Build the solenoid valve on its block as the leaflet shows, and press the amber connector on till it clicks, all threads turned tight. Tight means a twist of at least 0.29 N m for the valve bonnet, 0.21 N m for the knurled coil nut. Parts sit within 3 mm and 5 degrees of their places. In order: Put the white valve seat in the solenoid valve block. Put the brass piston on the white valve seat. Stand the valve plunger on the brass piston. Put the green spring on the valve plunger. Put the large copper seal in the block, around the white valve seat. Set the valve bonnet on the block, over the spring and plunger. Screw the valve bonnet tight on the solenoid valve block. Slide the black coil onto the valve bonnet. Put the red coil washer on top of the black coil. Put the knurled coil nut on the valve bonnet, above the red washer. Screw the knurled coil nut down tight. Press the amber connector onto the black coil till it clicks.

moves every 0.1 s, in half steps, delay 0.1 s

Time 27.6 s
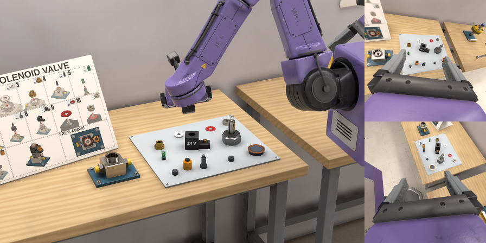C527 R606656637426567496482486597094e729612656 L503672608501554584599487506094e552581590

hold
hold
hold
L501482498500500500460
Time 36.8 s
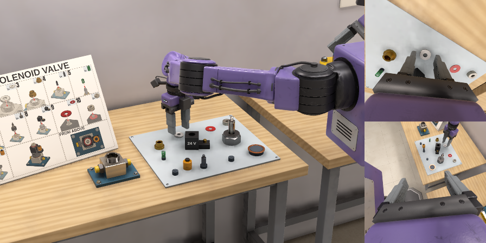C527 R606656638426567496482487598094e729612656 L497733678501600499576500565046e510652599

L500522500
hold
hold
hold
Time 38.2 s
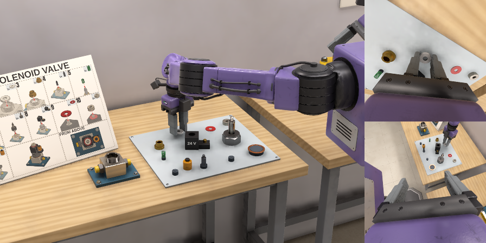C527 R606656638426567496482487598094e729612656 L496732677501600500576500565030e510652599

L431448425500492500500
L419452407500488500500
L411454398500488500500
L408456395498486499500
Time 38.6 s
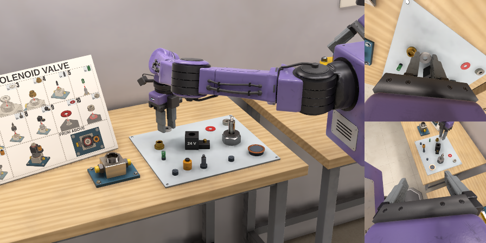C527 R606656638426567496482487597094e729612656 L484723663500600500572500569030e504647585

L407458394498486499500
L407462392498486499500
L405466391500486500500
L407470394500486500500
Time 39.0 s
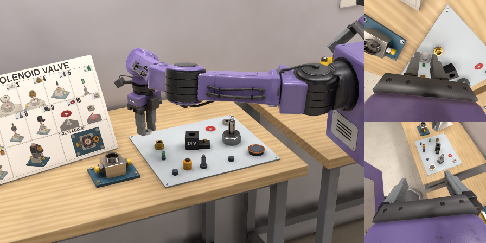C527 R606656638426567496482487597094e729612656 L469716647501600500567499574030e502645571

L408476395500486500500
L416486402498488499500
L423496413498490499500
L437510430
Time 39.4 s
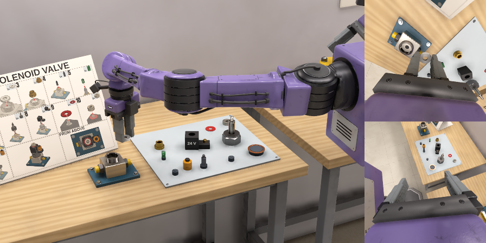C527 R606656638426567496482487597094e729612656 L457714633501600500562499578030e502645564

L454522447499496502500
L471530465
L484532481
L494524493
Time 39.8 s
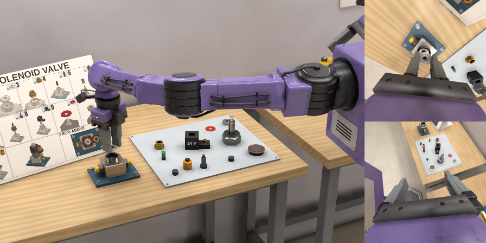C527 R606656638426567496482487597094e729612656 L449717624501600500560500580030e502646561

L498514499
hold
hold
hold
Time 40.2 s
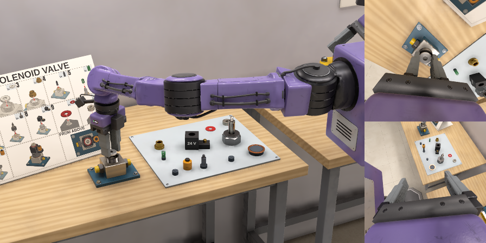C527 R606656638426567496482487597094e729612656 L449719624500600500560500580030e502646561

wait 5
L503502499
L503506499
L504508500
L504510500
L502510501
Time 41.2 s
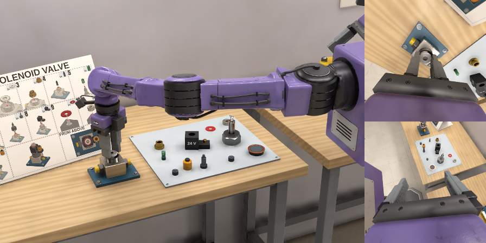C527 R606656638426567496482487597094e729612656 L449720624500600500560500580030e502646561

L500510500
L500506500
hold
hold
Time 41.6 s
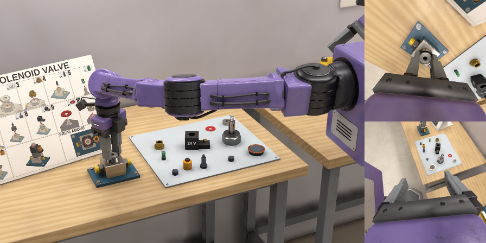C527 R606656638426567496482487597094e729612656 L449722624500600500560500580030e502647561

hold
L500500500500500500508
hold
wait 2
L500490500
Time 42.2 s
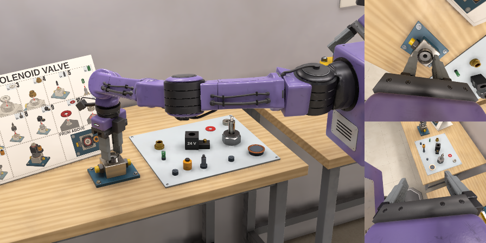C527 R606656638426567496482487597094e729612656 L449722624500600500560500580038e502647561

L502474501
L509460510503500503500
L523454524506500507500
L544460547511502515500
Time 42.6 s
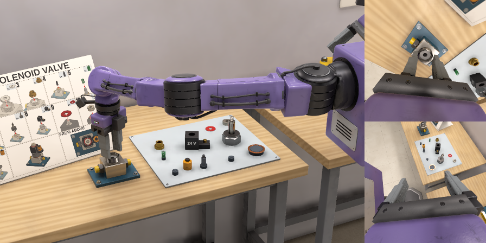C527 R606656638426567496482487597094e729612656 L449719624500600500560500580038e502646560

L564472573517502522500
L581486595523504529500
L592500605526504532500
L595508609528504533500
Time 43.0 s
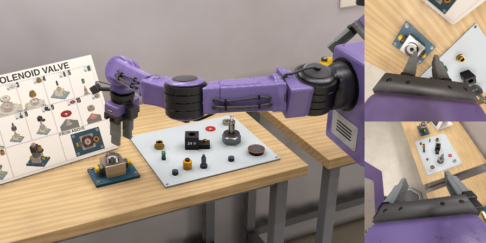C527 R606656638426567496482487597094e729612656 L458714633490599507561500579038e502646556

L592516605528504533500
L584522596527504530500
L576526586524504527500
Re500500500 L561532569518504520500e497510533
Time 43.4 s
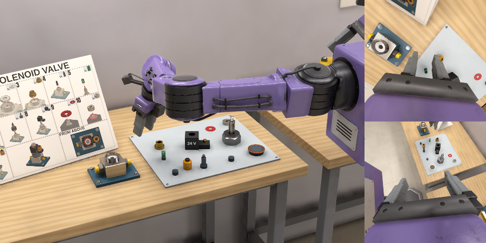C527 R606656638426567496482487597094e729612656 L473716652470593523563501578038e502646559

L545538550512502513500
L527540530508502507500
L514536514
L507526505
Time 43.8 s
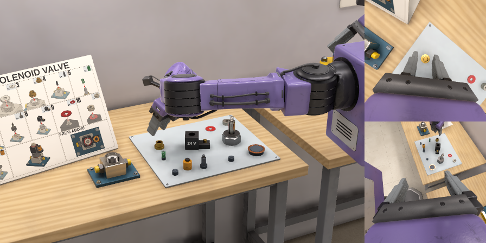C527 R606656638426567496482487597094e729612656 L480721659464589529564500577038e502647563

hold
hold
hold
hold
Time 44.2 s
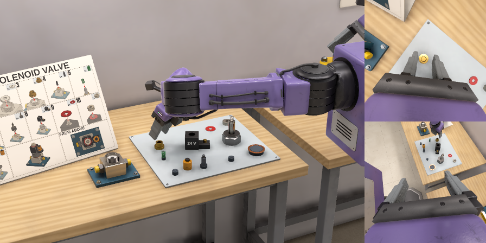C527 R606656638426567496482487597094e729612656 L481724660464588531564500577038e502648564

L498500499
hold
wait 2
L500514500500498500500
L500526500
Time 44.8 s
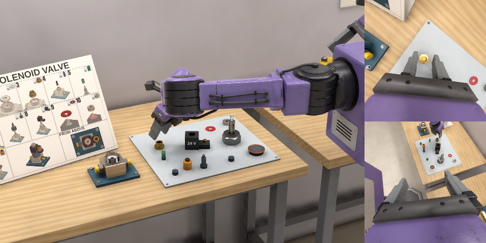C527 R606656638426567496482487597094e729612656 L480725660464588531564500577038e502648564

L501538498
L500536500
L500530500
L500522500
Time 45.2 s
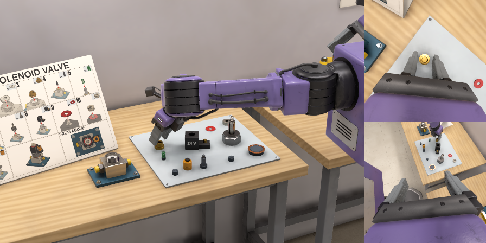C527 R606656638426567496482487598094e729612656 L480730660463588530564500577038e502649565

hold
hold
hold
hold
L500500500500500500479
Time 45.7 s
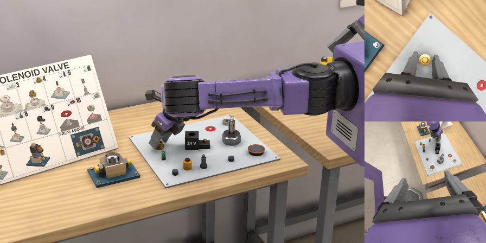C527 R606656638426567496482487597094e729612656 L480732660463588530564500577038e502649566

hold
hold
hold
L500490500500500500495
L501474498
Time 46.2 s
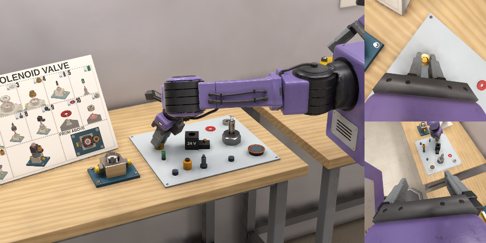C527 R606656638426567496482487597094e729612656 L480732660463588530564500577021e502649566

L491454490
L475442471500498500500
L453436449500496500500
L435434427500494500500
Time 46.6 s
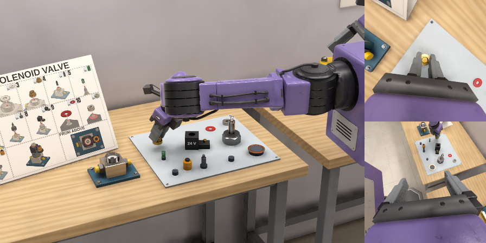C527 R606656638426567496482487598094e729612656 L478726658463588530563500577021e502648563

L419436412500494500500
L414440403500494500500
L411446400500494500500
L413452401500492500500
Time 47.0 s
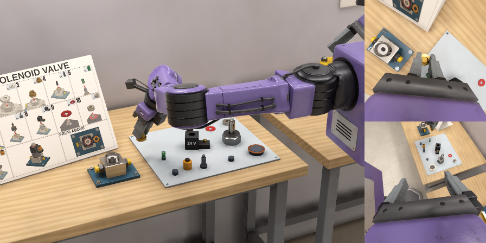C527 R606656638426567496482487597094e729612656 L466716644463588529561500579021e503648550

L417464407
L424480416499494502500
L437500430
L453520449499496502500
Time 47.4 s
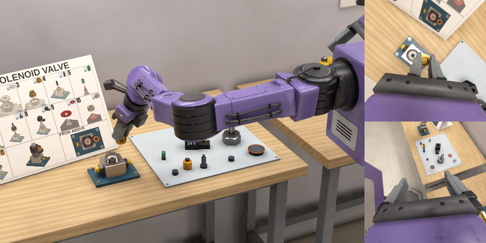C527 R606656638426567496482487597094e729612656 L453710630462588528558500581021e507649539

L471530469
L487532484
L496524494
hold
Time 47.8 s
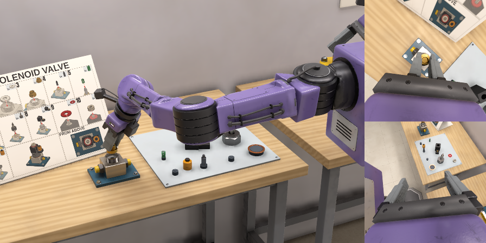C527 R606656638426567496482487598094e729612656 L448715624461588527557500582021e508649536

hold
hold
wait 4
L500504500
L499508502
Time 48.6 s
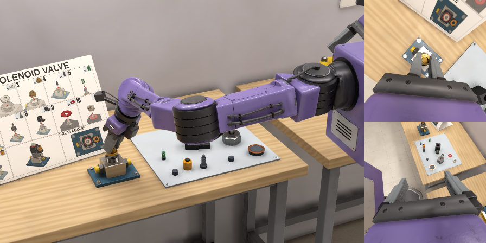C527 R606656638426567496482487597094e729612656 L448716624461588527557500582021e508649536

L499512502
L499512502
L500514500
L501514498
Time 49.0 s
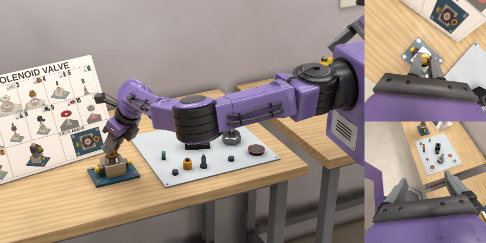C527 R606656638426567496482487597094e729612656 L448718625461588527557500582021e507649537

L501514498
L500516500
hold
hold
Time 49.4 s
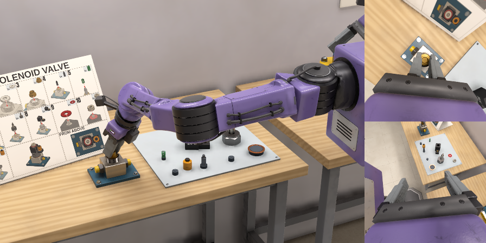C527 R606656638426567496482486597094e729612656 L448720624460588527557500582021e507649538

hold
L500500500500500500500
hold
hold
hold
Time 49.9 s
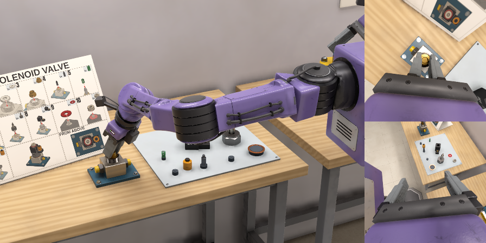C527 R606656638426567496482486597094e729612656 L448720624460588527557500582021e507649537

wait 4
L500500500500500500510
L500500500500500500508
hold
hold
hold
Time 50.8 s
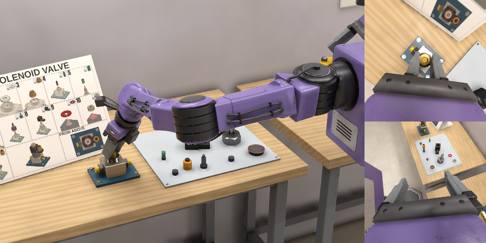C527 R606656638426567496482487597094e729612656 L448720624460588527557500582029e507649537

L502490501
L504476500
L519464501499498497500
L543458504
L579462508497494497500
